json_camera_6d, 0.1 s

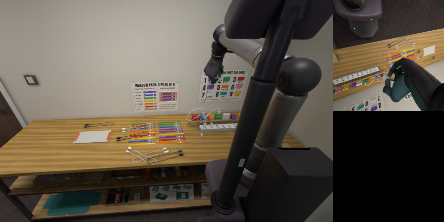R 278 -175 829, 46 24 86, -57 82 8, 2, tips 18 35 106, 18 58 108, 6 45 63, -10 43 56, -22 42 51. Base. Camera 823, 0 -85 -52
{"arm": {"position": [0.278, -0.175, 0.829], "rotation": [0.680, 0.527, -0.510, -0.573, 0.816, 0.079], "gripper": 0.002, "thumb": [0.018, 0.035, 0.106], "index": [0.018, 0.058, 0.108], "middle": [0.006, 0.045, 0.063], "ring": [-0.010, 0.043, 0.056], "little": [-0.022, 0.042, 0.051]}, "base": [0.000, 0.000, 0.000]}

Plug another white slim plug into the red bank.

{"arm": {"position": [0.278, -0.175, 0.829], "rotation": [0.680, 0.527, -0.510, -0.573, 0.816, 0.079], "gripper": 0.000, "thumb": [0.019, 0.052, 0.095], "index": [0.022, 0.040, 0.095], "middle": [0.006, 0.045, 0.063], "ring": [-0.011, 0.042, 0.056], "little": [-0.021, 0.041, 0.051]}, "base": [0.000, 0.000, 0.000]}
